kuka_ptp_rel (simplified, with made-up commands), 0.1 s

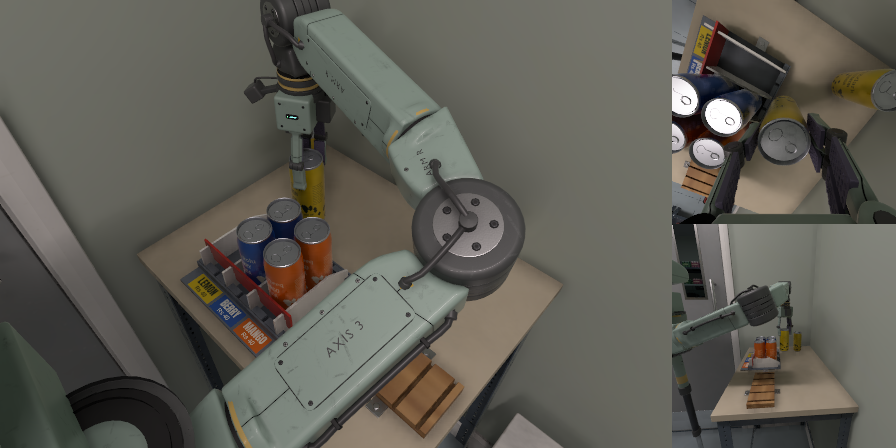R joints 13 109 -76 92 -69 102 -40, 633 301 164, 0 0 -100, 83 56 0, 57. Torso joints 577. Base. Camera 290 -186 645, 44 53 -72, 76 -65 -1

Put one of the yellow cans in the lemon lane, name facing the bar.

PTP_REL {A1 -1.52, A2 -0.20, A3 0.15, A4 -0.09, A5 -0.01, A6 0.19, A7 -2.55}
GRIP(47.1)
